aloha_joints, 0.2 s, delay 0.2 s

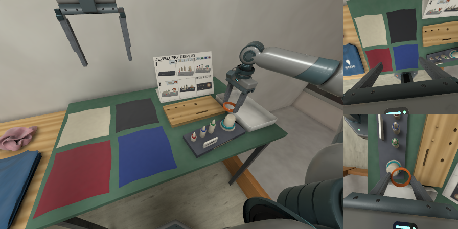R joints 101 75 -95 108 93 -94 -58, 514 -495 143, 1 -1 -100, 100 1 1, 69. L joints 129 10 -105 71 -52 97 -122, 612 16 410, 0 0 -100, 0 -100 0, 128. Torso joints 686. Base. Head -20 43. Camera 133 -31 566, 68 -25 -68, -34 -94 0
[2.247, 0.183, -1.828, 1.241, -0.909, 1.685, -2.132, 1.00, 1.761, 1.315, -1.656, 1.890, 1.631, -1.642, -1.004, 0.54, 0.686, 0.000, 0.000, 0.000, -0.352, 0.750]

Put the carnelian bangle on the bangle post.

[2.246, 0.182, -1.829, 1.239, -0.910, 1.685, -2.133, 1.00, 1.722, 1.382, -1.658, 1.997, 1.617, -1.613, -0.964, 0.52, 0.686, 0.000, 0.000, 0.000, -0.352, 0.750]
